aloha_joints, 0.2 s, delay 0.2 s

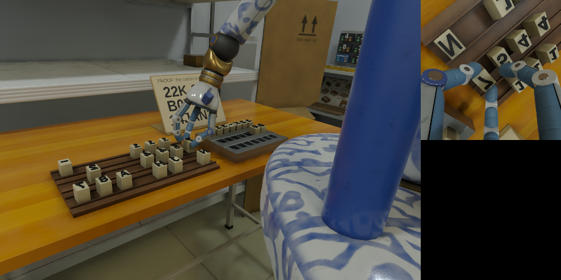R joints -10 49 29 104 5 32 -37, 395 330 56, -22 34 -91, 47 86 20, 29, tips 0 -23 146, 18 11 145, -19 12 146. Torso joints 519. Base. Camera -266 293 315, 93 -3 -37, -2 -100 5
[-0.170, 0.850, 0.508, 1.819, 0.081, 0.565, -0.649, 0.20, 0.000, -0.023, 0.146, 0.018, 0.011, 0.145, -0.019, 0.012, 0.146, 0.519, 0.000, 0.000, 0.000]

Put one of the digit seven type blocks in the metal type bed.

[-0.028, 0.775, 0.530, 1.793, 0.079, 0.713, -0.732, 0.09, 0.000, -0.020, 0.145, 0.017, 0.010, 0.145, -0.017, 0.009, 0.145, 0.519, 0.000, 0.000, 0.000]
